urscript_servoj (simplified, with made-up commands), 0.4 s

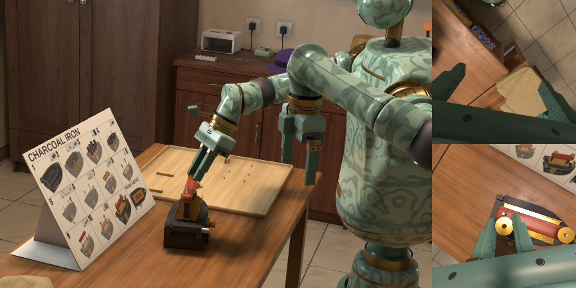R joints 76 5 -74 91 78 -105 -94, 523 79 976, 43 21 -88, 44 -90 0, 24. L joints -18 96 50 131 -117 131 -163, 315 363 1117, -1 -1 -100, -30 96 -1, 110. Torso joints 326. Base. Camera 499 1714 1635, -1 -94 -33, -100 -1 6
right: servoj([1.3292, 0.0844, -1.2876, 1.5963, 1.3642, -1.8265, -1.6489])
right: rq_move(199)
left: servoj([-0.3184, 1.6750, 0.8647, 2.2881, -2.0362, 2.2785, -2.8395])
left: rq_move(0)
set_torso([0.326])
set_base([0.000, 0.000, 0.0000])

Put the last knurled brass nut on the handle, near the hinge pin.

right: servoj([1.3294, 0.0530, -1.2823, 1.5153, 1.3376, -1.7819, -1.7092])
right: rq_move(226)
set_base([0.000, 0.000, -0.0004])
